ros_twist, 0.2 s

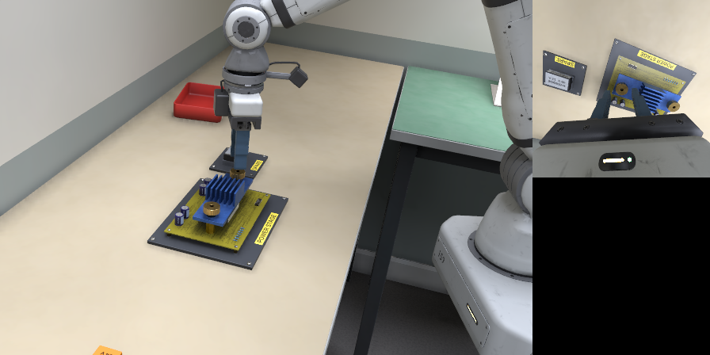R 566 -57 93, -1 0 -100, -10 100 0, 38. Base. Camera 620 831 540, -10 -87 -48, -99 6 9

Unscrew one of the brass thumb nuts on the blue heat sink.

twist: {linear: {x: -0.002, y: 0.005, z: -0.087}, angular: {x: 0.00, y: 0.00, z: 0.00}}
gripper: {position: 0.038}
cmd_vel: {linear: {x: 0.000, y: 0.000}, angular: {z: 0.00}}
